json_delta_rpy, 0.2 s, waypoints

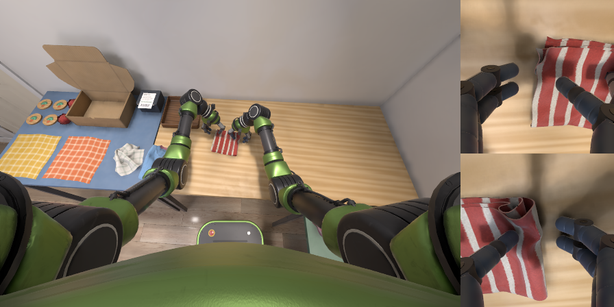R 601 -49 18, 0 3 -100, -19 -98 -3, 40, tips 0 -29 145, 12 28 147, -12 28 147. L 630 86 45, 0 -7 -100, -20 -98 7, 40, tips 0 29 145, 12 -28 147, -12 -28 147. Base. Head 0 63. Camera 96 0 829, 45 0 -89, 0 -100 0

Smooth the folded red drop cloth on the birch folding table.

{"right": {"position": {"x": -0.1, "y": 1.1, "z": -3.8}, "rotation": {"roll": 0.1, "pitch": 0.0, "yaw": 0.1}, "grip": 0.25, "thumb": {"thumb_x": 0.0, "thumb_y": 3.1, "thumb_z": 1.0}, "index": {"index_x": 0.0, "index_y": -5.0, "index_z": 0.0}, "middle": {"middle_x": 0.0, "middle_y": -4.9, "middle_z": 0.0}}, "left": {"position": {"x": 0.4, "y": 0.0, "z": -0.4}, "thumb": {"thumb_x": 0.0, "thumb_y": 0.0, "thumb_z": -0.1}, "index": {"index_x": 0.0, "index_y": -0.1, "index_z": -0.1}, "middle": {"middle_x": 0.0, "middle_y": -0.1, "middle_z": -0.1}}, "base": {"forward": -0.1, "left": 0.0, "turn_left": 0.0}}
